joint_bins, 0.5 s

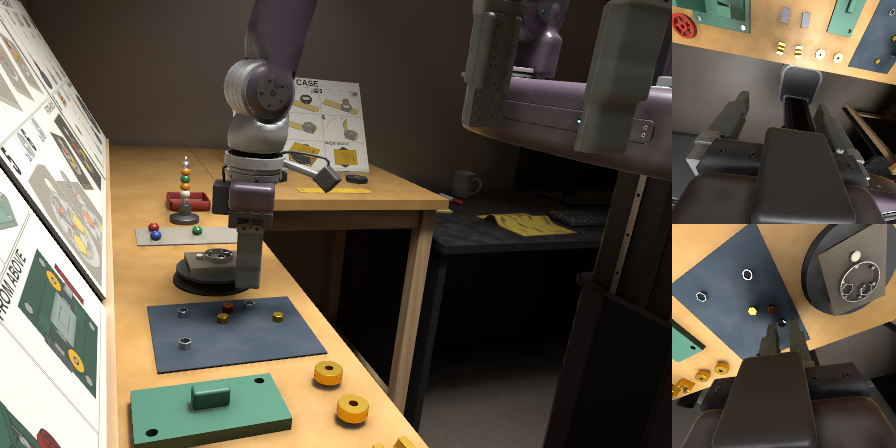R joints -9 52 23 90 -2 15 26, 446 -130 49, 0 -1 -100, -27 -96 1, 18. L joints 4 4 21 119 0 36 -4, 357 211 287, 0 0 -100, 0 -100 0, 94. Torso joints 879. Base. Camera 600 475 304, -39 -88 -28, -92 37 10

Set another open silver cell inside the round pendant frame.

125 137 129 121 126 124 142 50 128 128 128 128 128 128 128 255 128 128 128 128
